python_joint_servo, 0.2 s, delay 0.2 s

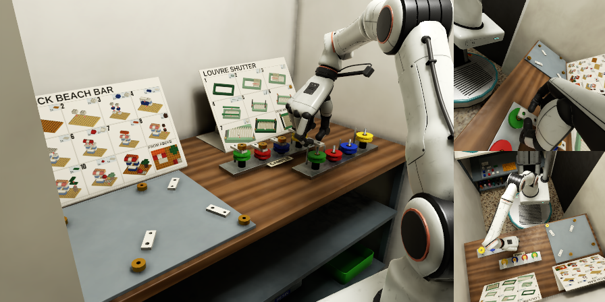R joints 27 36 72 -12 109 -164, 597 -200 913, 1 -14 -99, -14 98 -14, 6, tips 25 47 155, 26 84 157, 9 64 89, -14 61 80, -31 59 72. Torso joints 427. Base. Camera -155 471 1330, 81 -41 -41, -45 -89 -1
arm.servo_j([0.469, 0.628, 1.256, -0.211, 1.905, -2.854])
arm.gripper.move(0.006)
arm.move_thumb(0.025, 0.047, 0.155)
arm.move_index(0.026, 0.084, 0.157)
arm.move_middle(0.009, 0.064, 0.089)
arm.move_ring(-0.014, 0.061, 0.080)
arm.move_little(-0.031, 0.059, 0.072)
torso.move(0.427)
base.move(0.000, 0.000, 0.000)

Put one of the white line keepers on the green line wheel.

arm.servo_j([0.462, 0.647, 1.244, -0.222, 1.900, -2.843])
arm.gripper.move(0.000)
arm.move_thumb(0.026, 0.054, 0.152)
arm.move_index(0.026, 0.079, 0.154)
arm.move_little(-0.030, 0.059, 0.073)
